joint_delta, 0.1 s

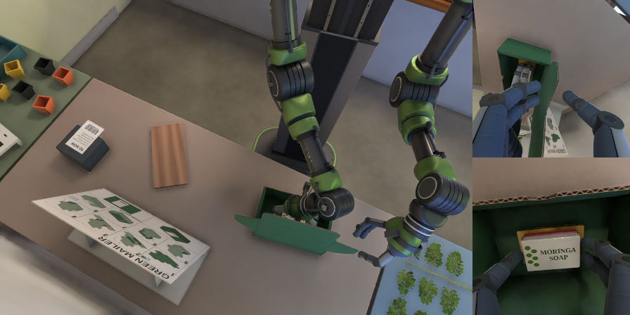R joints -37 24 54 -32 -102 -54, 494 19 910, -1 0 -100, -2 100 0, 84, tips 0 -51 145, 12 50 147, -12 50 147. L joints 7 2 108 18 -66 -164, 558 188 1081, 12 -45 -88, 97 24 0, 32, tips 0 25 146, 12 -24 146, -12 -24 146. Torso joints 826. Base. Camera 820 -75 1936, -42 -13 -90, -30 95 1

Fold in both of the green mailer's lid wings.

R500495522498485491500t500500500i500500500m500500500 L500500500500500500499t500500500i500500500m500501500 B500500500
